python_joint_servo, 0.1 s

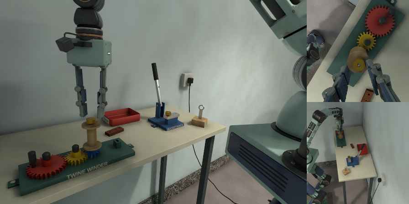R joints -49 35 28 88 -17 61 98, 231 506 155, 0 1 -100, 29 96 1, 36. Torso joints 319. Camera -257 454 316, 93 -23 -27, -23 -97 5
arm.servo_j([-0.853, 0.608, 0.486, 1.530, -0.302, 1.070, 1.703])
arm.gripper.move(0.036)
torso.move(0.319)

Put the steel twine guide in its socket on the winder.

arm.servo_j([-0.765, 0.510, 0.508, 1.646, -0.294, 1.035, 1.581])
